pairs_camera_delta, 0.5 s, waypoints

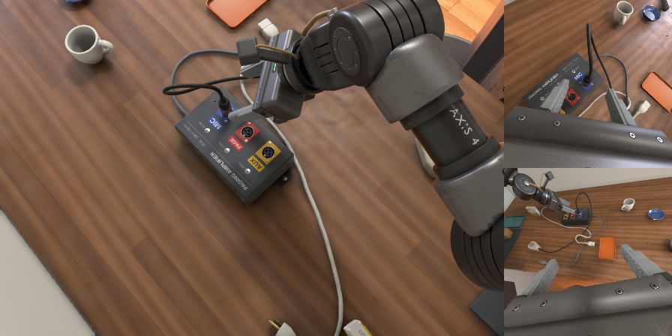R 112 -540 599, -36 84 40, -85 -47 23, 110. L -12 -111 668, -57 10 81, 23 -93 27, 65. Camera 737, -8 -30 -95

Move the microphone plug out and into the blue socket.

R: position x=+0 y=+0 z=+0 | L: position x=+11 y=-5 z=-29 rotation rx=+0.1 ry=+0.4 rz=-0.1
